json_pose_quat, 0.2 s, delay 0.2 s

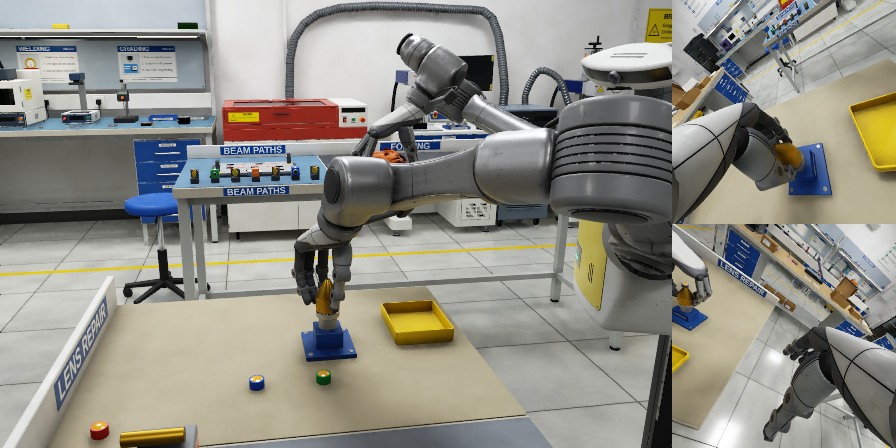R 508 -83 1043, 0 1 -100, 97 24 0, 104, tips 9 -10 133, 25 112 135, 7 113 135, -11 113 131. L 569 251 907, -1 1 -100, -67 75 1, 29, tips 15 -29 134, 26 -74 136, 7 -75 135, -11 -68 131. Camera 395 1100 1282, 18 -94 -28, -98 -18 0
{"right": {"position": [0.508, -0.083, 1.043], "rotation": [0.002, -0.617, -0.787, -0.001], "gripper": 0.104, "thumb": [0.009, -0.010, 0.133], "index": [0.025, 0.112, 0.135], "middle": [0.007, 0.113, 0.135], "ring": [-0.011, 0.113, 0.131]}, "left": {"position": [0.569, 0.251, 0.907], "rotation": [0.002, 0.357, -0.934, -0.004], "gripper": 0.029, "thumb": [0.015, -0.029, 0.134], "index": [0.026, -0.074, 0.136], "middle": [0.007, -0.075, 0.135], "ring": [-0.011, -0.068, 0.131]}}

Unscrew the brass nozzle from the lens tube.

{"right": {"position": [0.509, -0.083, 1.043], "rotation": [0.002, -0.616, -0.787, -0.001]}, "left": {"position": [0.569, 0.250, 0.907], "rotation": [-0.001, 0.675, -0.737, -0.001], "gripper": 0.014, "thumb": [0.017, -0.056, 0.125], "index": [0.024, -0.056, 0.131], "middle": [0.006, -0.062, 0.131], "ring": [-0.011, -0.067, 0.131]}}
